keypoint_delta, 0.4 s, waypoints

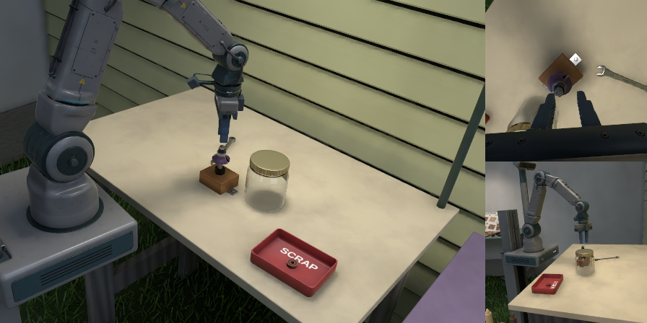R 12 609 1131, 0 100 1, -15 -1 99, 32. Base. Camera 763, 6 52 85, 99 -11 0

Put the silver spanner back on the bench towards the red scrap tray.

R501498570515501504481501492 B500500500
